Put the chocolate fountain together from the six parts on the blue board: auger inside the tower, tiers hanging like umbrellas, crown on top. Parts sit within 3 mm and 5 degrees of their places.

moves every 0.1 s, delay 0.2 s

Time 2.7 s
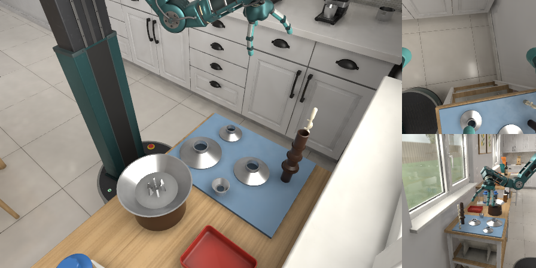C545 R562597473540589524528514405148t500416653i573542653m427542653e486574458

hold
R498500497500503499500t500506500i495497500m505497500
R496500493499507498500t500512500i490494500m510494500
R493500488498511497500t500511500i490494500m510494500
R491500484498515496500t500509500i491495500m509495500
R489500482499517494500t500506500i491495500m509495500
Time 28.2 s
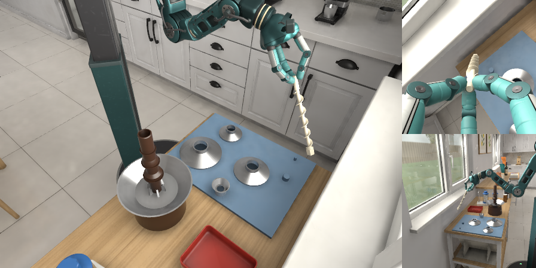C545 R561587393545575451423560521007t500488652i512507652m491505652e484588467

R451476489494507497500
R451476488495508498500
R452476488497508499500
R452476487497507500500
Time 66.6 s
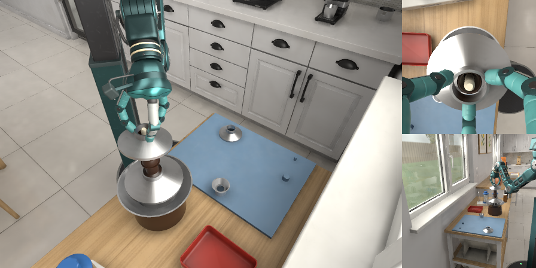C545 R474601353486597480459512590042t500470652i527515652m476514651e470595426

R501514502t501522490i475478483m518491492
R501511501t501522490i476478484m518491492
R500510500t501521490i476478485m517491492
R499510499t501521490i476478485m517491492
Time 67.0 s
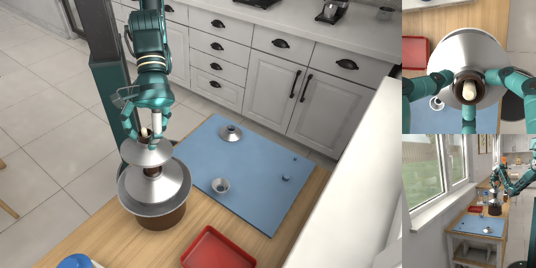C545 R475607354483596477458514590042t500470651i527515651m476514651e471599431

R499509499501500499500t501521491i476478485m517491492
R499507499502500498500t501522491i476478485m517492492
R498506498503500498500t501522491i476478485m517492493
R498506498504500497500t501521491i476478485m517492493
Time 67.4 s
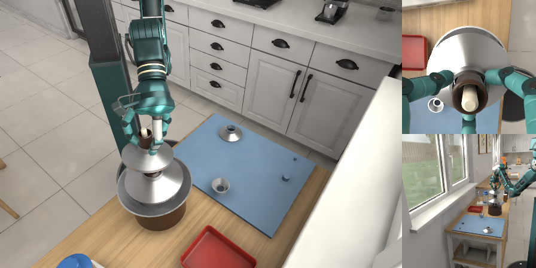C545 R474611353484596478458513590042t500470651i527515651m476514651e470600432

R499507499505500496500t501521491i476478485m517492493
R499507499505500496500t501522491i476477485m517492493
R499507499505500496500t501522491i476477485m517492493
R499507499505500496500t501522491i476477485m517492493
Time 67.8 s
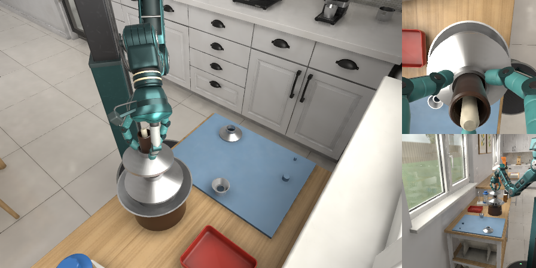C545 R474614353489598485459509591042t500470651i527515651m476514651e469599430

R499508499505500496500t501522491i476477485m517492493
R500509500504500497500t501522491i476477485m517492493
R500510500503500498500t501522491i476477485m516492493
R500510500t501522491i476477485m516492493
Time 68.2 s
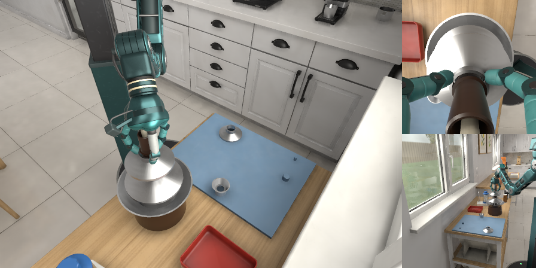C545 R474618352494599492459505591042t500470651i527515651m476514651e467597428

R500509500t501522491i476477485m516492493
R500506500t501522491i476477485m516492493
Rt501522491i476477485m516492493
Rt501522491i476477485m516492493
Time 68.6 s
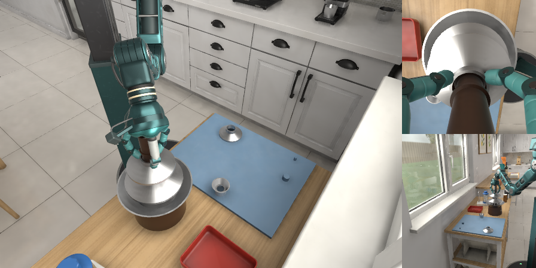C545 R474621352495600493459504591042t500470651i527515651m476514651e467598429

Rt501522490i476477484m516492493
Rt501517493i481482489m512494495
Rt500506498i493493497m504498498
Rt500499500i501500500m499500500
Rt500499500
Rt500499500i501500500m499501500
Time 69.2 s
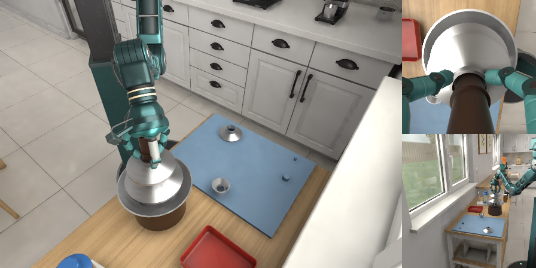C545 R474621352495600493459504591044t500469651i527516651m475514651e467598429

Rt500498500i501501500m498501500
Rt500494500i504503500m493504500
Rt500493500i506503500m492504500
Rt500495501m494504501
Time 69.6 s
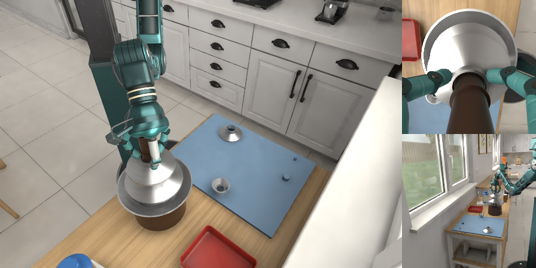C545 R474621352495600493459504591049t500466652i529517652m473516652e467598429

Ri502501501
hold
hold
hold
R500488500m499500500
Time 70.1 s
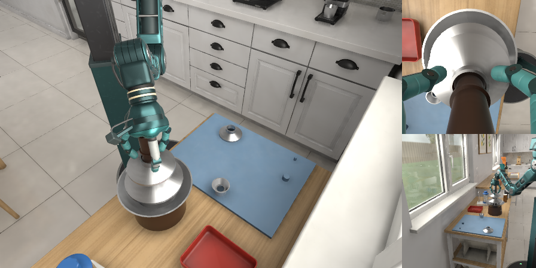C545 R474621352495600493459504591063t500460653i534520653m466520653e467598429

R500473500i501500500
R500460500
R500455500
R500453500
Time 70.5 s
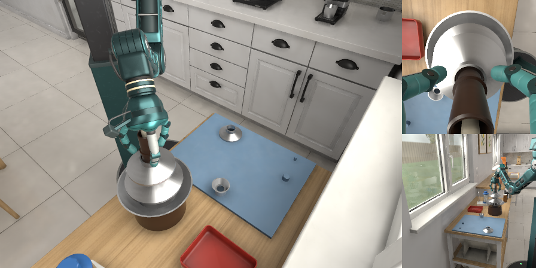C545 R474612352495600493459504591063t500460653i535520653m465520653e467594426

R500454501499499500500t500503500i497499500m502499500
R500464503495496499500t500504499i495497499m505497499
R500475505491494498500t500502500i498499500m502499500
R500485512487492497500
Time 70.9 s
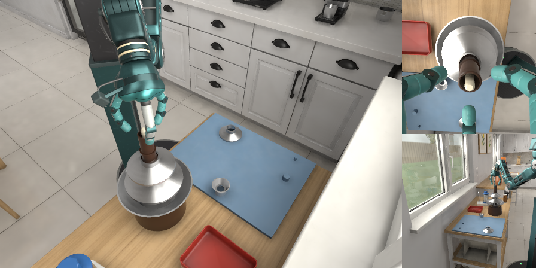C545 R474594353496599489457508590059t500463652i533519653m467519652e467586419

R502491518485490497500
R505498524484489498500
R509503527484490498500
R514509529485490498500
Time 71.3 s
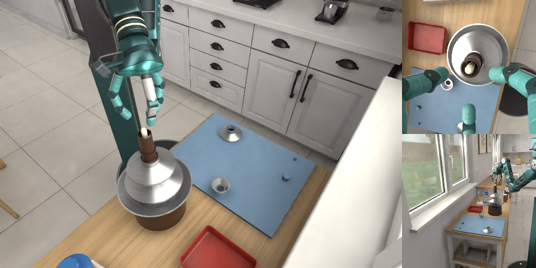C545 R475589359502595469446527580058t500463652i532519653m468519652e464595426

R519514530485489498500
R523520532485488499500
R526524533485488499500
R530527535487488499500
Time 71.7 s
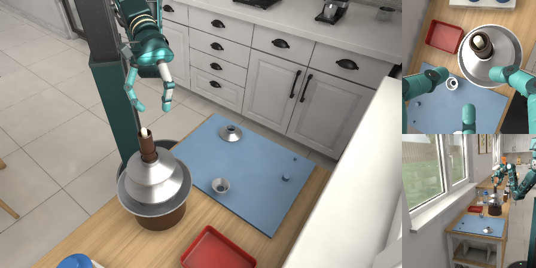C545 R483594371511585449436545562058t500463652i532519653m468519652e464610444

R532528536488487499500
R532529537490487500500
R531530537493487501500
R531530536495487502500
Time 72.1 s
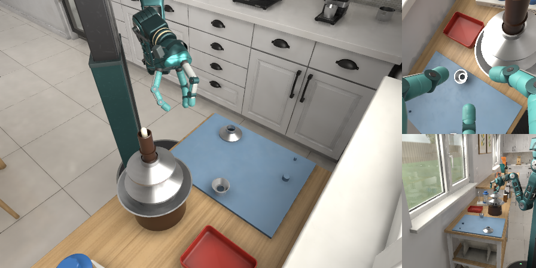C545 R496605386521575437427555540058t500463652i532519653m468519652e465622472

R530530536497487503500
R529531536500487505500
R529533535502487506500
R529534534504487507500
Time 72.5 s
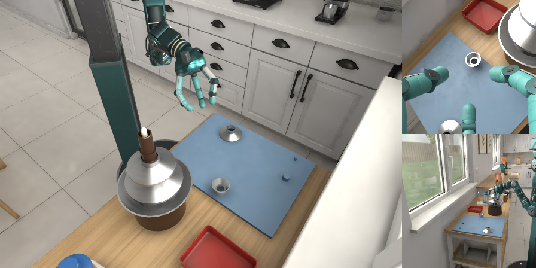C545 R509618401529573438418552524058t500463652i532519653m468519652e463623492

R528535534506487508500
R526535533508487509500
R526536532510487509500
R525535530511488510500
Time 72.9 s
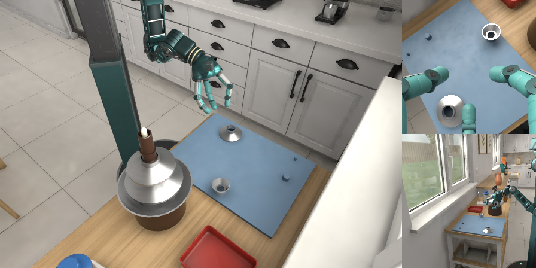C545 R520633416530581450409541511058t500463652i532519653m468519652e459623499

R523535527511489511500
R521533523511489511500
R519533520512489512500
R515532516512490512500
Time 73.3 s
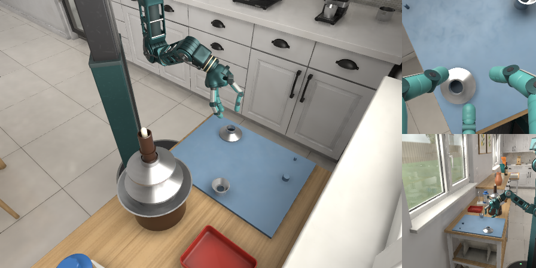C545 R530648428523592467403525501058t500463652i532519653m468519652e460623494

R512531511512491511500
R507525506510493509500
R503518502508495506500
R500509500504497503500
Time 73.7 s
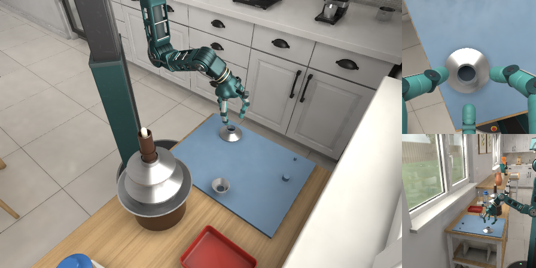C545 R535661433511598485401510491058t500463652i532519653m468519652e467623486

hold
hold
R500500500
R500502500
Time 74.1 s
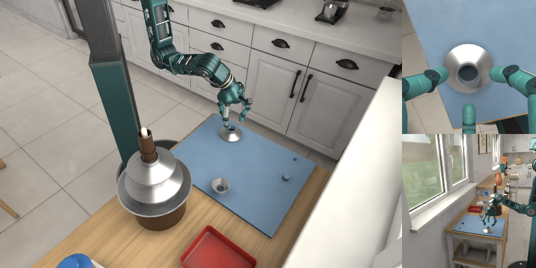C545 R534663433509599489401507488058t500463652i532519653m468519652e468623485

R500508501
R500514501
R501517501
R500517501
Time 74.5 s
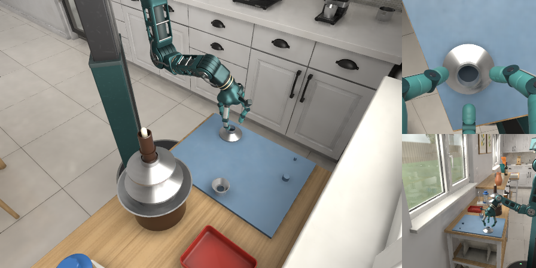C545 R535666433509599489401507489058t500463652i532519653m468519652e468623485

R500515500
R500513500
R500508500
hold
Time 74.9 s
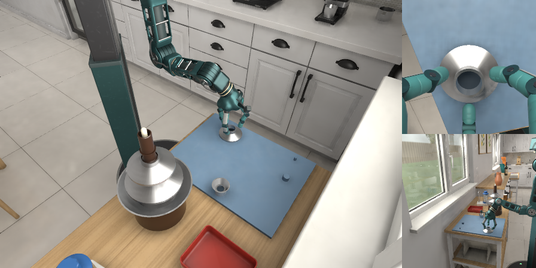C545 R535673434509599489401507489058t500463652i532519653m468519652e467623486

hold
Rt500503500i497498500m502499500
Rt500508500i492496500m507496500
Rt500512500i489494500m510494500
Rt500512500i490494500m510494500
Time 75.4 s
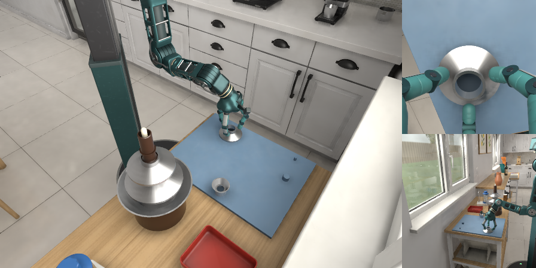C545 R535673434509599488401507489052t500466653i529517653m470517653e467623486

Rt500503499i496498499m504498499
Rt500509495i486492493m511494494
Rt500517491i476486486m519489489
Rt500521490i474485484m521488487
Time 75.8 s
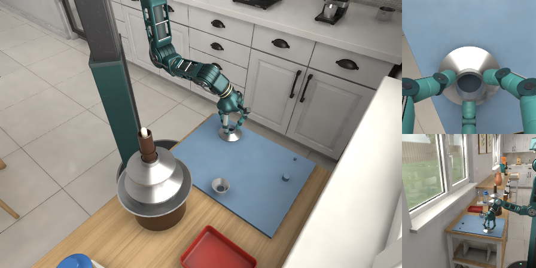C545 R535673434509599488401507489036t500473652i524514653m478512651e467623486

Rt500515494i481489490m514492493
Rt500514494i482489491m513493494
Ri482489491
R500498500t500516493i479487489m516491492
R500490500t500519492i477486487m518489491
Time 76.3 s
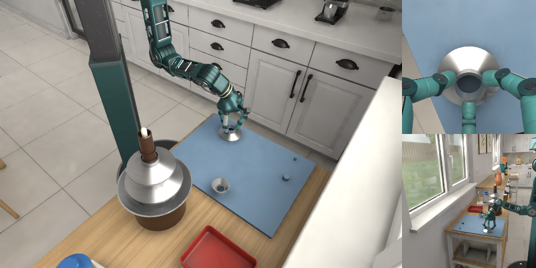C545 R535673434509599489401507489035t500473652i523513652m479512650e467623486

R500480500498501498500t500521490i474484484m521488488
R498470498494503494500t500515494i481488490m514492494
R495465497490505490500t500514494i482488491m512493494
R491462492488506488500i482488491
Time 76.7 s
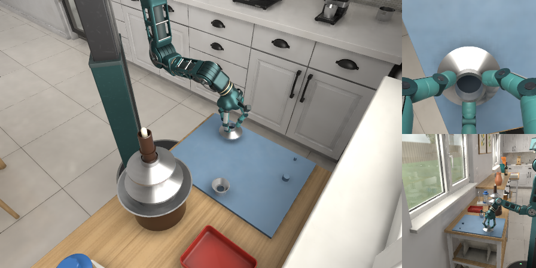C545 R535668433511598486401509489034t500474651i523513652m480512650e466623488

R488462487488507488500t500516493i480487489m516491492
R485461482488508488500t500519492i477485487m518489491
R483460478488508488500t500521490i475483484m521488488
R482460474488509489500i475483485
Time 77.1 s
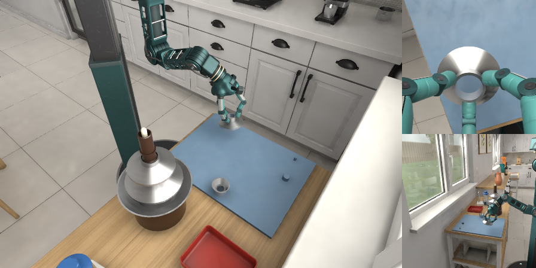C545 R531652429525592469403525496035t500474651i523513652m479512651e459623495

R480461471489510490500i475483485m520488489
R479461469491510490500i475483485
R479462468492510491500i475483485
R479463467493511493500i475483485
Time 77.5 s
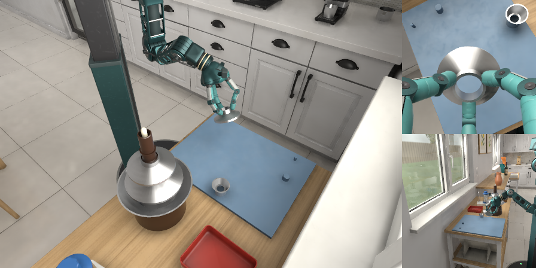C545 R523634417534580451408540503034t500474651i523513652m480512651e459623498

R478464466495511494500i475483485
R477464466497511495500i475483485
R477464466498511496500i475483485
R476465466499512498500i475483484
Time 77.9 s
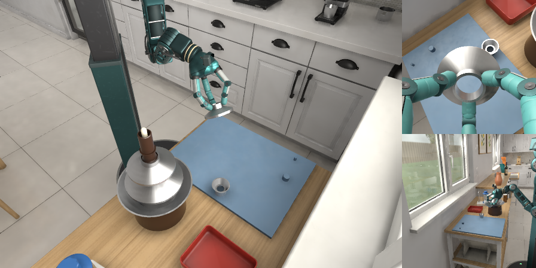C545 R514619403534572440414550513034t500474651i523513652m480512651e463623490

R475466466501512499500i475482484
R475466466503512499500i475482484
R474466465505512500500i475482484
R473466466506513501500i475482484
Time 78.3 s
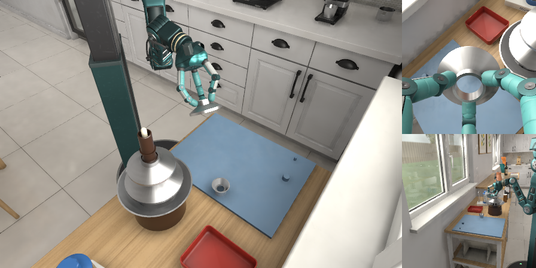C545 R504604389526571435419553526034t500474651i523513652m480512651e467621471

R473466466508514502500i475482484
R473468467510514502500i475482484
R473470468511514502500i475482484
R473475469512515503500i475482484
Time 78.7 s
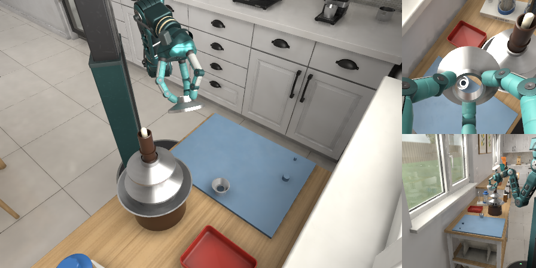C545 R492590374513578439426548546034t500474651i523513652m480512651e468610445

R475481471512514503500i475482484
R478488474512514503500i475482484
R481494476512514503500i475481484
R485500479511514504500i476481484
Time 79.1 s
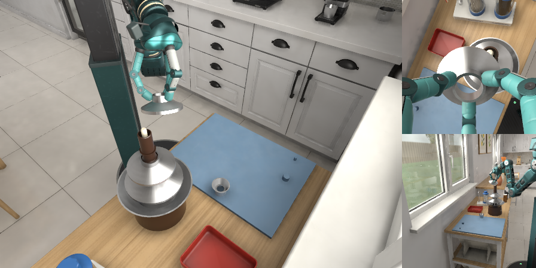C545 R481581362499588453436536568034t500474651i523513652m480512651e468595427

R488504484511513504500i476481484
R494506491509511503500i476481484
R498505496506508503500i476481484
Ri476481484m519488490
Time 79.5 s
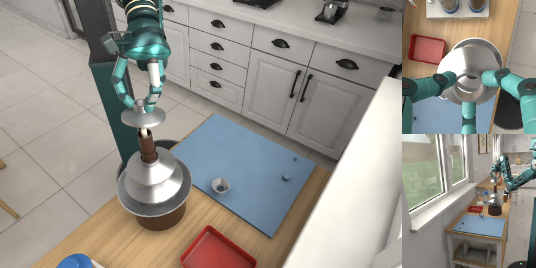C545 R474582354487595470450519584034t500474651i523513652m480512651e470587420

Ri476481484m519488490
R500500501i476481484m519488490
Ri476481484m519488490
R500502500i476481484
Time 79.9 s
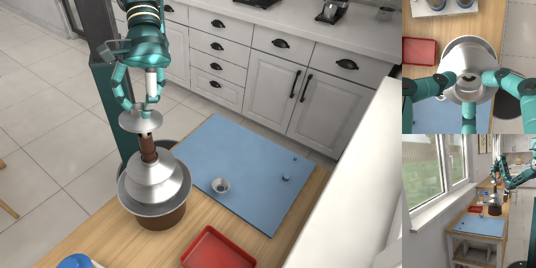C545 R474583354483595475454515587034t500474651i523513652m480512651e472586420

R500511500i476481484m519488490
R501520500i476481484m519488490
R501525500499500500500i476481484m519488490
R501524501i476480484m519488490
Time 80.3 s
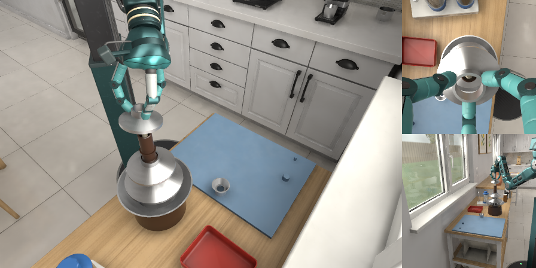C545 R474586354483595474454515587034t500474651i523513651m480512651e471589422

R500519501i476480484m519488490
R500513500i476480484m518489491
R499508499501500500500i476480484m518489491
R498506498502500499500i476480484m518489491
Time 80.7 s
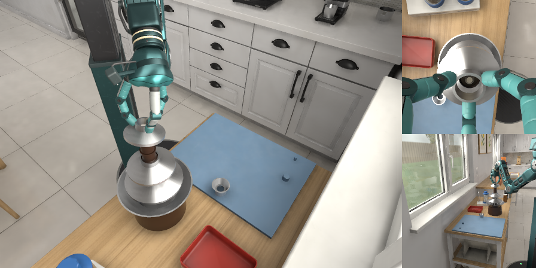C545 R475595354483595474454516587034t500474651i523513652m480512651e471594426

R498503497503500498500i476480483m518489490
R498502498504500497500i476480484m518489491
R499502498504500497500i476480484m518489491
R499503499504500497500t501521490i476480484m518489491
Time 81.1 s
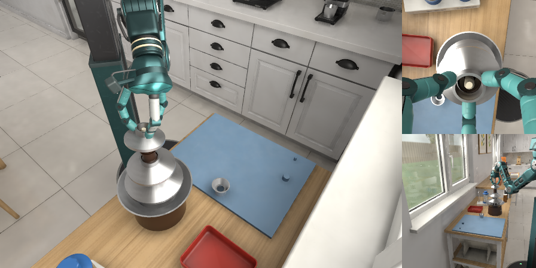C545 R474597353485596477454514588034t500474651i523513651m479512651e470593425

R499502499504500497500i476480484m518489491
R499502499504500497500i476480484m518489491
R499502499505500497500i476480484m518489491
R499503499505500497500i476480484m518489491
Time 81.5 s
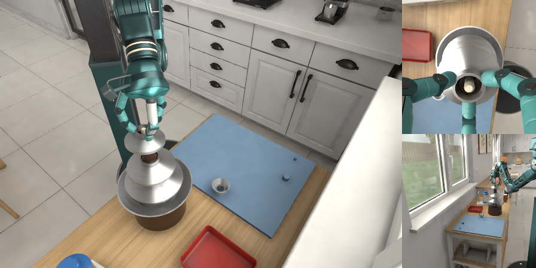C545 R474598353489598483455511588034t500474651i523513651m479512651e468591423

R500509500504500497500i476480484m518489491
R500515500i476480484m518489491
R500518500501500499500i476480484m518489491
R500517500501500499500i476480484m518489491
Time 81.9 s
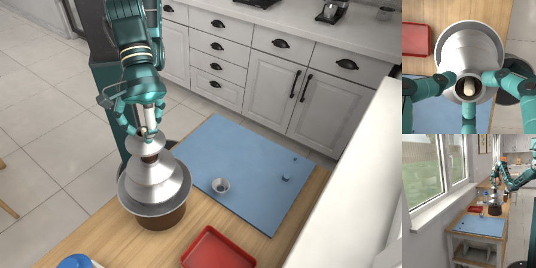C545 R474601353493599489455507589034t500474651i523513651m479512651e467591423

R500516501t501522490i476480484m518489491
R500514500t501522490i476480484m518489491
R500508500t501519491i479481486m514491493
Rt501515494i484484490m509494497
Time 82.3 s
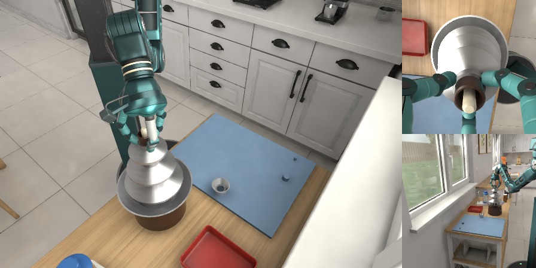C545 R474608353494599490455506589034t500474651i523513651m479512651e467594425

Rt501516493i482483489m510493496
Rt501519491i479481486m513491493
R500501500t500515494i482486490m512492495
Rt500505498i494495497m504497498
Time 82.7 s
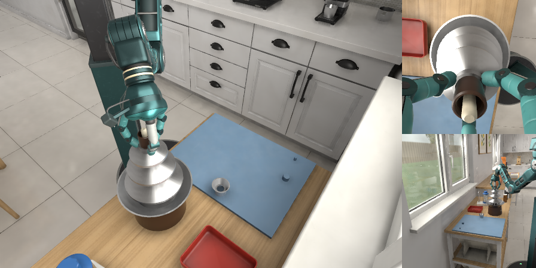C545 R474610353494599490455506589035t500474651i523513651m479512651e467594426

Rt500499500i501500500m499500500
Rt500499500m499501500
Rt500499500i501501500m498501500
Rt500498500i501501500m498501500
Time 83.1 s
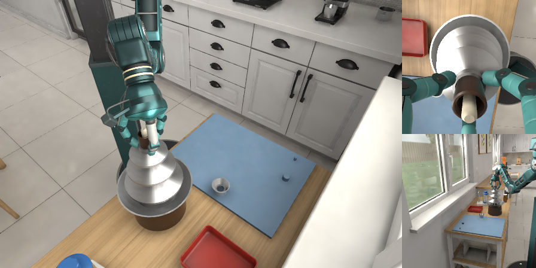C545 R474610352494599490455506589039t500472652i525514652m478513651e467594426

Rt500494500i505503500m493504501
Rt500493500i505503500m491505501
Rt500496500m493504501
Rt500498501
hold
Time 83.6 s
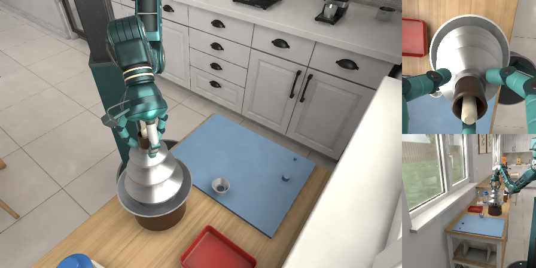C545 R474610352494599490455506589053t500465652i530517652m470517652e467594426

hold
R500486500
R500471500
R500460500
R500458501499500500500t500497500i503502501m498501501
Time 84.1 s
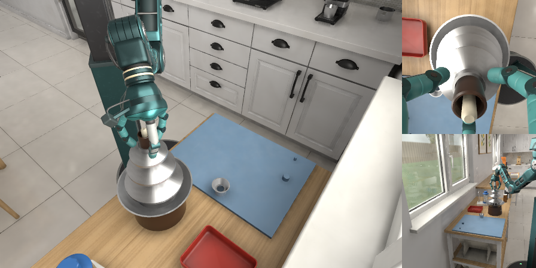C545 R474606352494599490455506589055t500464653i530518652m469518652e467592423

R502463505493500499500t500492500i507504501m494504501
R505473510487500497500t500493500m494503500
R511484518483500496500
R517493524482499495500
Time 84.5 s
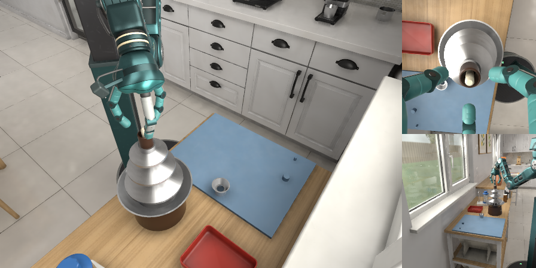C545 R474591353496598483455513588064t500459653i534520653m465520653e467588421

R523505527482498495500
R527516526482498494500
R530527522483497494500
R532536518484496494500
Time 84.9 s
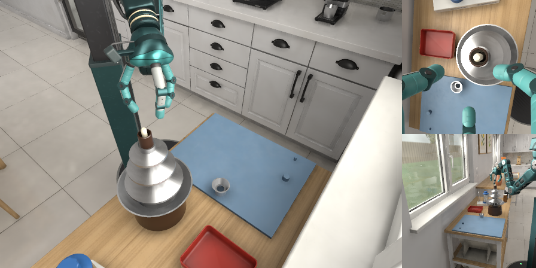C545 R482589362503591458455539581069t500457653i537521653m463521653e470604435

R532542513487496495500
R531546509491496496500
R531548505496495499500
R531548502500495501500
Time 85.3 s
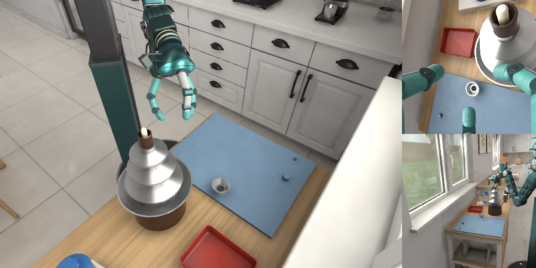C545 R496604369512579440456558568069t500457653i537521653m463522653e471618461

R531548499504496504500
R530548498508497505500
R528547496511497507500
R526547495514497508500
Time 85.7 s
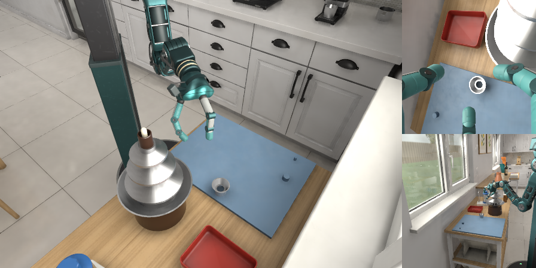C545 R508624370513581443450555567069t500457653i537521653m463522653e472620467

R522544493516498509500
R518541492517499508500
R513538492518499507500
R508535493518500506500
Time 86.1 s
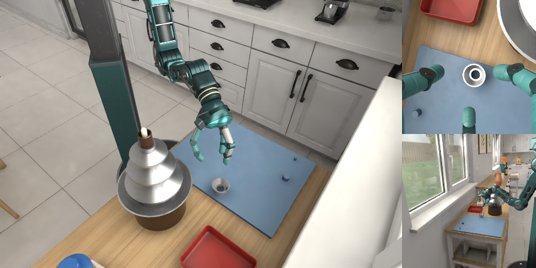C545 R518644368504592461442534574069t500457653i537521653m463522653e479616458

R504532494518500504500
R501529495518499501500
R500523496515499498500
R499516498510500497500
